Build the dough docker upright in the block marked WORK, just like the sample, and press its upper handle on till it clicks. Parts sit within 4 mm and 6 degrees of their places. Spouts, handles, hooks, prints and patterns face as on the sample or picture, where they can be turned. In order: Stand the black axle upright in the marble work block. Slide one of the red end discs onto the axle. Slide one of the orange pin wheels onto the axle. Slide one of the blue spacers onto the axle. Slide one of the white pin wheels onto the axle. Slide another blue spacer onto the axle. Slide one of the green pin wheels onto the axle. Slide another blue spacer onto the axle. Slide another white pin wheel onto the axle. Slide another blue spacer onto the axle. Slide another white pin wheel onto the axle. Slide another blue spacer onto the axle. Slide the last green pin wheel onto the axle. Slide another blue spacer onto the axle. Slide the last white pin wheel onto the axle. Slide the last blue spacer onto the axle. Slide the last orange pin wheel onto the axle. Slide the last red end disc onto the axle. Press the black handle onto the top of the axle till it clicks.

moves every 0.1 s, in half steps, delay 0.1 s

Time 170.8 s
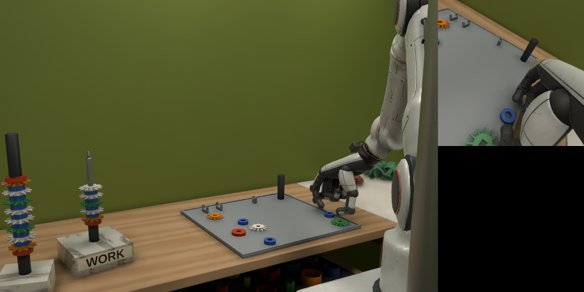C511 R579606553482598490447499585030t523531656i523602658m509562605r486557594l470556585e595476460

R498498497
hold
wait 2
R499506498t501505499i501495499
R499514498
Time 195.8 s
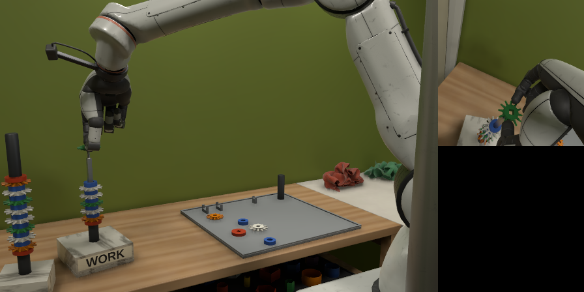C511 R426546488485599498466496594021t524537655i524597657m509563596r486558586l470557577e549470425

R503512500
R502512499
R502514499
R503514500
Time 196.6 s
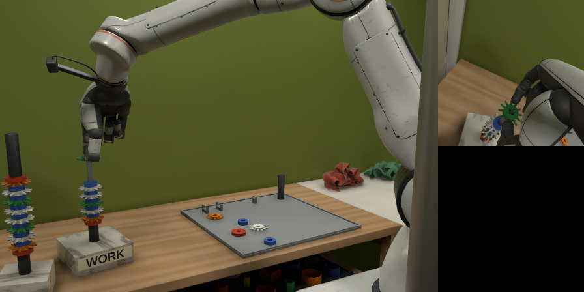C511 R426552488485599498466497594021t524537655i524597657m509563596r486558586l470557577e548471426

hold
hold
hold
R503508498
R503520498
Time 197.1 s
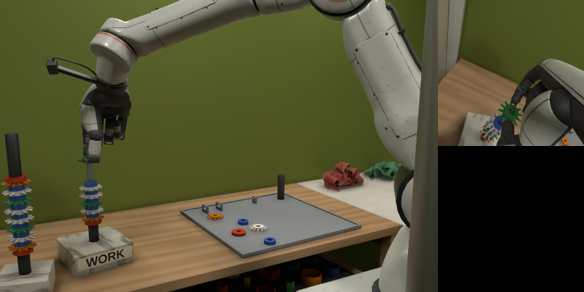C511 R426552488485599498466497594021t524537655i524597657m509563596r486558586l470557577e548471426

R502532499
R502536499
R503534498
R503528498
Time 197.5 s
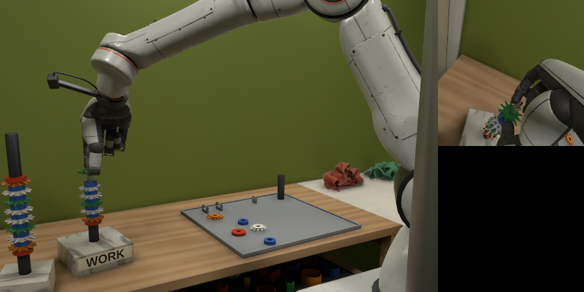C511 R426559488485599497466497594021t524537655i524597657m509563596r486558586l470557577e546471426

R504522499
R503514500
hold
hold
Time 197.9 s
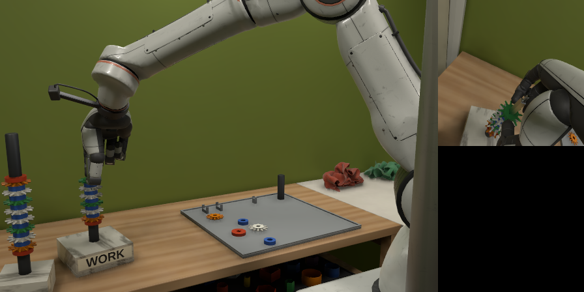C511 R426564488484599498466497594021t524538655i524597657m509563596r486558586l470557577e545472427

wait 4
Rt500501499i500499499m500499503r500500502l501499502
R502496499t499497501i499502501m500499507r500500503l501498504
R504494499t499494501i499505501m500500508l500499506
R511486501t499493502i499505502m500500506r500500503l500499505
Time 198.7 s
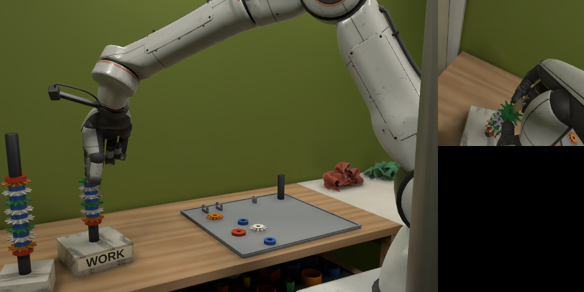C511 R426564488485599498466497594022t523536655i524598657m509562601r486558588l470556581e545472427

R521480507t500496501r500500503
R536480513r500500503
R549486517500502500500r500500503
R564494526500504500500r500499502
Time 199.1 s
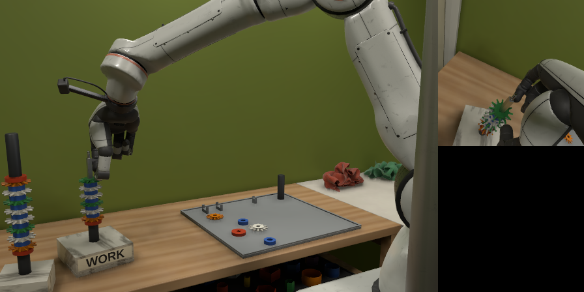C511 R431561490484599498466497594030t523531657i523602658m509562605r486558592l470555585e549470426

R572506533500506500500
R582518542500510500500
R586526547500514500500
R587532549498518501500
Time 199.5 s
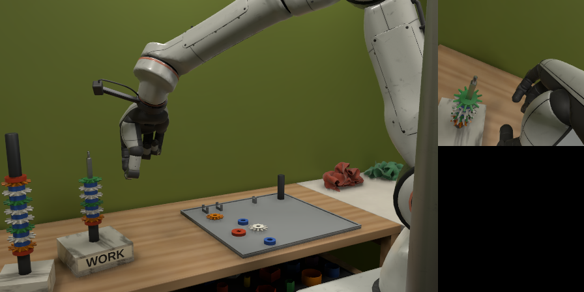C511 R447564498484599499472497596030t523531657i523602658m509562605r486557593l470555585e558467425

R587534549498520501500
R585536550500520500500
R584536548501522502500
R584536548501524502500
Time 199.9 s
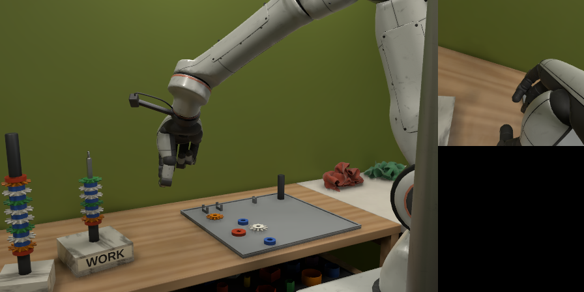C511 R466572509482598500486498599030t523531657i523602658m509562605r486557593l470555585e564465426

R584536548500524500500
R582538550498522501500
R584540551500522500500
R584540551500522500500
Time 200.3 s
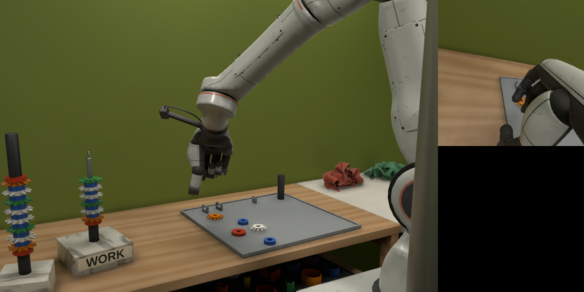C511 R482579519480598502502499600030t523531657i523602658m509562605r486557593l470555585e567465428

R585540550501524502500
R581540548501522502500
R580544546500518500500
R573548544500516500500
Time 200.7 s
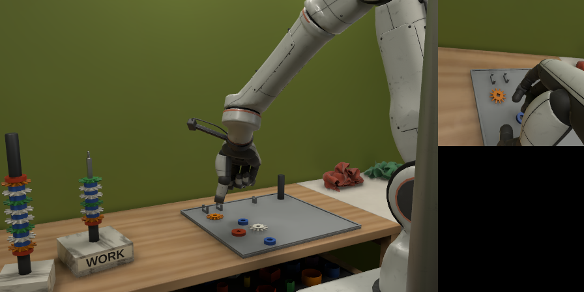C511 R502590531479598504520500598030t523531657i523602658m509562605r486557593l470555585e567466432

R563548537502514499500
R544548526502510499500
R525546516
R513540507
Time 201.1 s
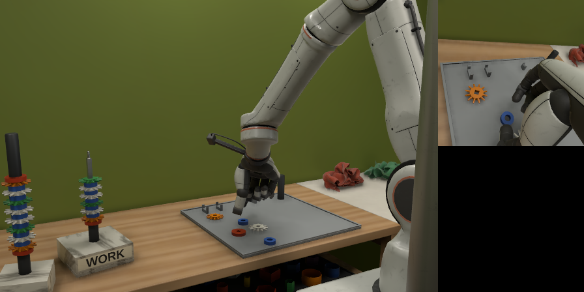C511 R514601539479598505528501596030t523531657i523602658m509562605r486557593l470555585e566468439

R505530503503502500500
R501514502
hold
hold
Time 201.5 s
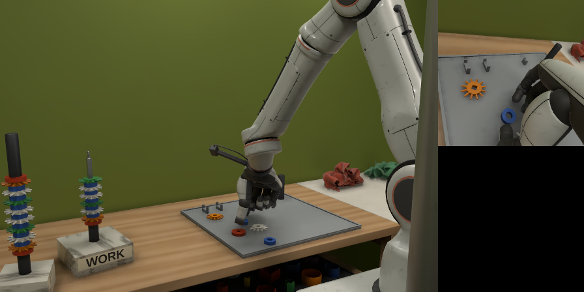C511 R515606540479598506529500596030t523531657i523602658m509562605r486557593l470555585e563470444

hold
hold
R502506499t501505498i501495498
R502514499
R500516497
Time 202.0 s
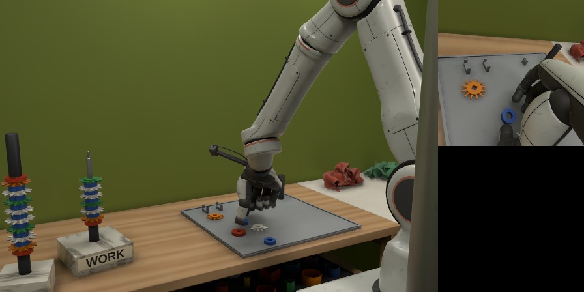C511 R515607540479598507528500596028t523532656i523601658m509562605r486557593l470555585e563470444

R502512499i501495500
R502508499t500501500i501495500
Rt500505500i500495500
Ri500495500
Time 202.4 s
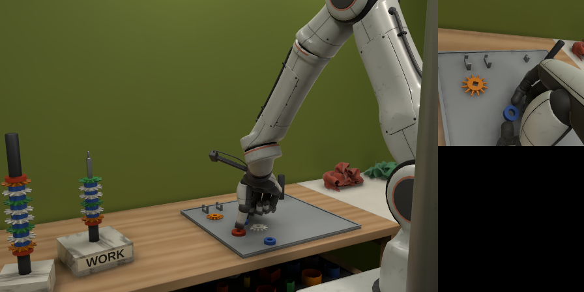C511 R515610540479598507529500596022t524535655i524595657m509562605r486557593l470555585e562471446

Ri500495500
Rt500503500i500495500
R502500499t500503500i500495500
Rt500499500i500499500
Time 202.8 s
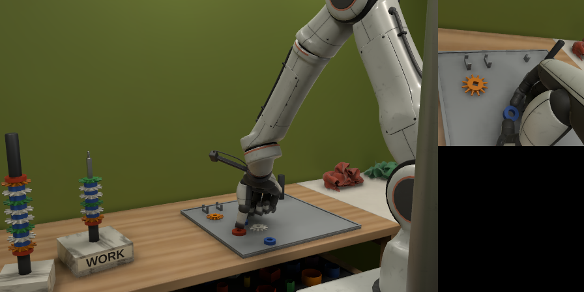C511 R515610540479598506529500596013t524540655i525589657m509562605r486557593l470555585e562471446

Rt500501499i500498499m500500499r500500499l500501499
Rt500503498i501496497m500500496r500500496l501501497
Rt500505498i501495497m500500495l501501496
R502492499m500500495r500500496l501501496
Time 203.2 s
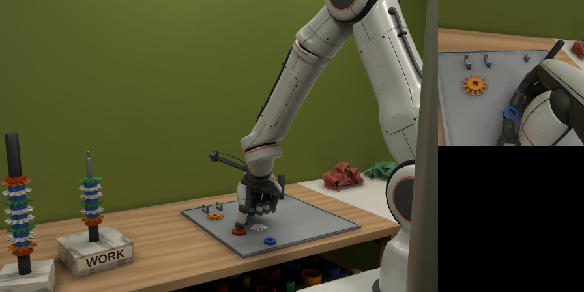C511 R515610540479598507529500596012t524541654i525587656m509562603r486557592l470556583e562471446

R502480499t501506499i501494499m500500495r500500496l501501496
R502468499t501505499i501495499m500500496r500500496l501501497
R502462499t500503500i500497500m500500496r499501496l500501497
R502466499i500498499m500500496r499501497l500501497
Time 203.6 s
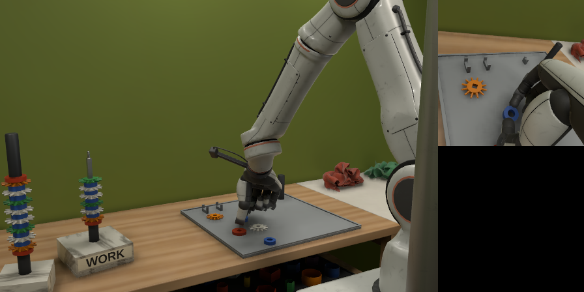C511 R515606539479598507529500596011t525541654i525586656m509562597r486557586l470557578e563470444

R500474500m500501498r499502498
hold
R502496499m500501501l500500501
hold
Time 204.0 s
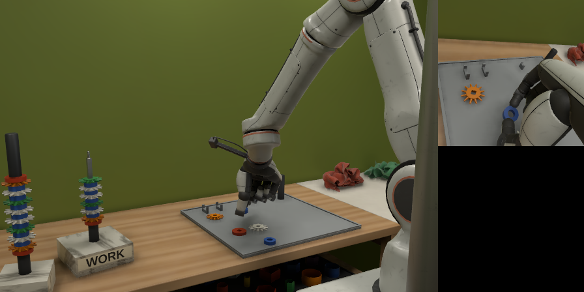C511 R515601540479598507529499596012t524541655i525587656m509562594r486559583l470558575e565468441

hold
R485494491500498500500
R468490482500496500500t500502499m500499501r500500501l501499501
R450490473499492498500m500499502r500500502
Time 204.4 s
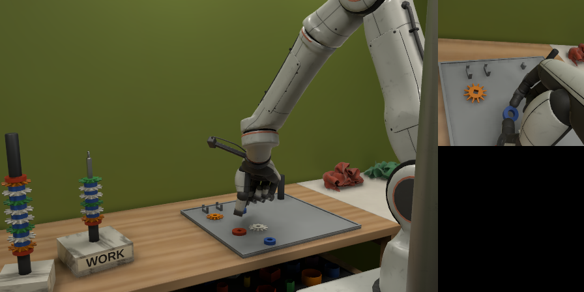C511 R512601538479598506528500596012t524541655i525587656m509563594r486559584l469558576e565468440

R440494466499488498500l501499501
R429496462498484501500t501503499
R422496457498480501500
R420494456498476501500
